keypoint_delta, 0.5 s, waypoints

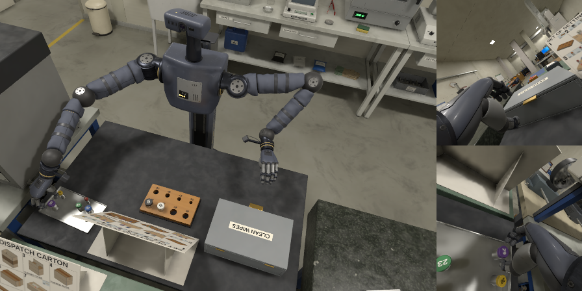R -663 1138 584, 0 100 0, -62 0 -78, 39, tips 15 20 125, 24 74 125, 6 74 126, -10 40 66, -21 39 60. L 265 1048 673, -5 70 -72, 4 72 69, 50, tips 15 -15 124, 21 -79 126, 4 -79 125, -12 -80 122, -27 -82 110. Base. Camera 2005, 5 77 63, 100 -6 0

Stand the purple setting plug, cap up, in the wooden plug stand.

R500520500497499497503499504t500500500i500500500m500500500r501500500l500500500 L500500500500497497501503503t500499500i500500500m500500500r500500500l500500500 B500500500
